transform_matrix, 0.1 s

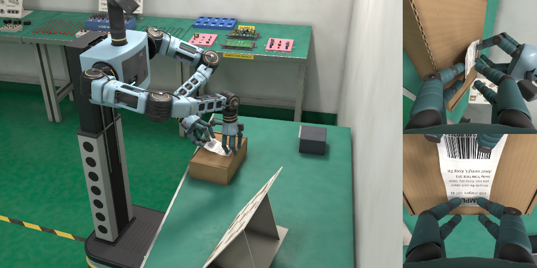R 546 -1 98, 9 -1 -100, 0 100 -1, 25, tips 19 -22 130, 19 19 129, -19 24 131, -19 -24 131. L 437 -5 118, 84 -20 -49, 51 2 86, 15, tips 19 16 131, 19 -16 131, -19 -21 132, -19 16 131. Base. Camera 1078 -1560 1193, -34 78 -53, 92 38 -2
right matrix: -0.996 0.004 0.094 0.546 0.003 1.000 -0.007 -0.001 -0.094 -0.007 -0.996 0.098; gripper: 0.025; thumb: 0.019 -0.022 0.130; index: 0.019 0.019 0.129; middle: -0.019 0.024 0.131; ring: -0.019 -0.024 0.131
left matrix: 0.164 0.510 0.845 0.437 0.979 0.023 -0.204 -0.005 -0.124 0.860 -0.495 0.118; gripper: 0.015; thumb: 0.019 0.016 0.131; index: 0.019 -0.016 0.131; middle: -0.019 -0.021 0.132; ring: -0.019 0.016 0.131
base: 0.000 0.000 0.000

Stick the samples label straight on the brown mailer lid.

right matrix: -0.995 0.005 0.102 0.546 0.005 1.000 -0.002 -0.002 -0.102 -0.002 -0.995 0.093; gripper: 0.035; thumb: 0.018 -0.026 0.131; index: 0.019 0.025 0.131; middle: -0.019 0.025 0.131; ring: -0.019 -0.026 0.131
left matrix: 0.169 0.513 0.842 0.404 0.978 0.022 -0.210 -0.006 -0.126 0.858 -0.497 0.123; thumb: 0.019 0.016 0.130; middle: -0.019 -0.019 0.131
